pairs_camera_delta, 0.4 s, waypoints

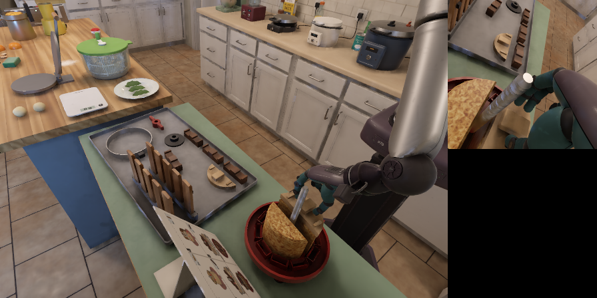R 209 130 603, -12 76 64, -49 -61 63, 38, tips 15 20 125, 24 74 125, 6 74 125, -10 40 63, -21 38 57. Base. Camera 1536, 4 -75 -66

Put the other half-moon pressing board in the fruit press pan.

position x=-25 y=-63 z=-18 rotation rx=+0.8 ry=-17.8 rz=-16.3 grip=+1 thumb thumb_x=+0 thumb_y=+0 thumb_z=+0 index index_x=+0 index_y=+0 index_z=+0 middle middle_x=+0 middle_y=+1 middle_z=+0 ring ring_x=+0 ring_y=+0 ring_z=+3 little little_x=+0 little_y=+0 little_z=+1
